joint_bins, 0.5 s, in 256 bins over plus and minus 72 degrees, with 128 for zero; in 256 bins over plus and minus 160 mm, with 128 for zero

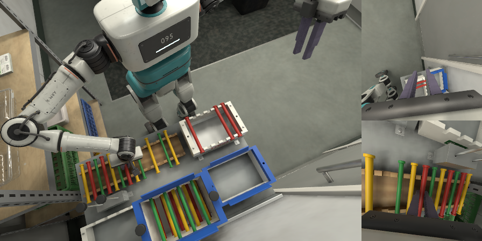R joints 91 69 -124 121 -116 81 -110, 318 -403 29, -7 -33 -94, -19 -92 34, 15. L joints 150 65 -118 104 -69 92 -66, 448 339 419, 34 -7 -94, 92 -20 34, 30. Torso joints 382. Base. Camera 589 -220 912, -33 18 -93, 56 82 -4

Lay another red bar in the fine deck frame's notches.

138 126 138 136 143 142 130 0 128 128 128 128 128 128 128 60 128 128 128 128
